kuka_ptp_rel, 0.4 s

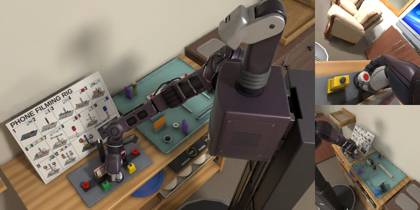R joints 31 20 -54 58 80 -56 -81, 440 -47 45, 1 2 -100, -3 100 2, 24, tips 14 20 104, 20 56 105, 5 57 105, -8 36 47, -18 35 43. Torso joints 831. Base. Camera 193 534 1184, 9 -65 -76, -99 -13 -1

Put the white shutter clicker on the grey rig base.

PTP_REL {A1 -0.11, A2 -0.17, A3 0.11, A4 -0.64, A5 0.19, A6 0.13, A7 -0.67}
GRIP(9.0)
